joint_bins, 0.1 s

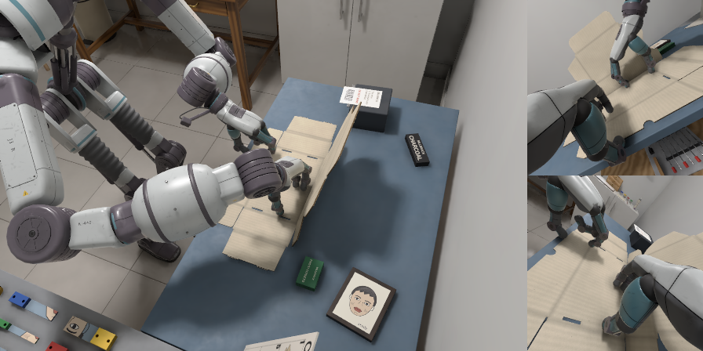R joints 74 44 -52 96 83 -67 -45, 722 -144 23, 8 0 -100, 16 99 1, 75, tips 21 10 153, 30 105 154, 6 105 154. L joints 47 21 -54 128 -17 -92 55, 581 -27 18, 29 0 -96, -96 -1 -29, 36, tips 23 -18 140, 24 -95 140, 9 -54 93. Torso joints 434. Base. Camera 973 -712 881, -31 55 -78, 91 40 -8

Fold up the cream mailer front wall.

128 128 128 128 128 128 128 157 128 128 128 128 128 128 128 128 128 126 130 125 129 116 134 132 46 128 128 128 128 128 128 128 128 128 128 128 128 128
